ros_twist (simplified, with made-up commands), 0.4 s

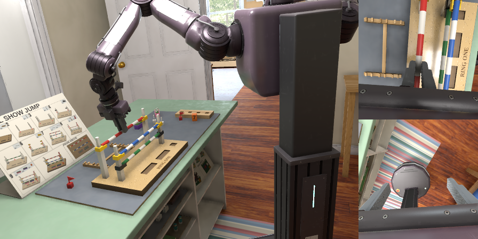R 420 -136 1099, 0 0 -100, 0 -100 0, 110. L 180 574 977, 25 -16 -95, -55 -83 0, 11. Base. Camera -910 471 1379, 93 -10 -34, -15 -98 -11

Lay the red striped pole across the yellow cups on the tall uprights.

right_twist: {linear: {x: 0.000, y: 0.000, z: 0.000}, angular: {x: 0.00, y: 0.00, z: 0.00}}
right_gripper: {position: 0.110}
left_twist: {linear: {x: 0.001, y: 0.000, z: -0.005}, angular: {x: 0.00, y: 0.00, z: 0.00}}
left_gripper: {position: 0.007}
cmd_vel: {linear: {x: 0.000, y: 0.000}, angular: {z: 0.000}}
